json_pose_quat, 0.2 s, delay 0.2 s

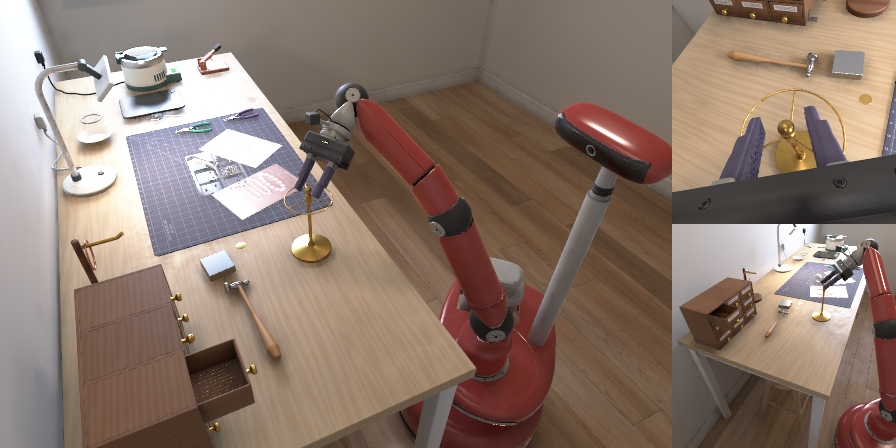R 188 -467 186, 74 -19 -64, -25 -97 1, 40. Camera 970 -105 822, -71 -27 -65, -35 94 -1
{"arm": {"position": [0.188, -0.467, 0.186], "rotation": [0.056, 0.899, -0.113, 0.420], "gripper": 0.040}}

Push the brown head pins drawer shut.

{"arm": {"position": [0.249, -0.462, 0.200], "rotation": [0.083, 0.875, -0.144, 0.454]}}
